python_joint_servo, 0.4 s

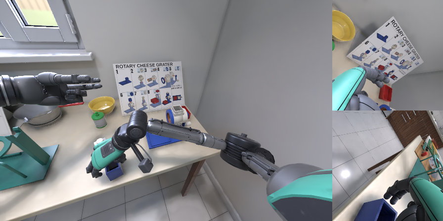R joints 58 29 -62 117 65 -70 -34, 395 67 57, 25 5 -97, -21 98 0, 61, tips 15 9 124, 24 86 126, 6 84 126, -10 40 66, -21 39 59. L joints 76 67 -56 121 -80 34 -77, 506 59 326, -1 -100 -1, -86 1 51, 92, tips 15 7 124, 24 -100 125, 6 -100 125, -10 -40 66, -21 -39 60. Torso joints 210. Base. Camera 158 -31 471, 72 -30 -62, -34 -94 6
right.servo_j([1.009, 0.499, -1.078, 2.035, 1.139, -1.221, -0.585])
right.gripper.move(0.061)
right.move_thumb(0.015, 0.009, 0.124)
right.move_index(0.024, 0.086, 0.126)
right.move_middle(0.006, 0.084, 0.126)
right.move_ring(-0.010, 0.040, 0.066)
right.move_little(-0.021, 0.039, 0.059)
left.servo_j([1.319, 1.178, -0.975, 2.115, -1.388, 0.588, -1.346])
left.gripper.move(0.092)
left.move_thumb(0.015, 0.007, 0.124)
left.move_index(0.024, -0.100, 0.125)
left.move_middle(0.006, -0.100, 0.125)
left.move_ring(-0.010, -0.040, 0.066)
left.move_little(-0.021, -0.039, 0.060)
torso.move(0.210)
base.move(0.000, 0.000, 0.000)

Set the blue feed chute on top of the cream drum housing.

right.servo_j([0.995, 0.500, -1.087, 2.020, 1.129, -1.203, -0.602])
right.gripper.move(0.048)
right.move_thumb(0.015, 0.016, 0.124)
right.move_index(0.024, 0.080, 0.126)
right.move_middle(0.006, 0.076, 0.126)
left.move_thumb(0.015, 0.006, 0.124)
left.move_middle(0.006, -0.101, 0.125)
left.move_little(-0.021, -0.038, 0.059)
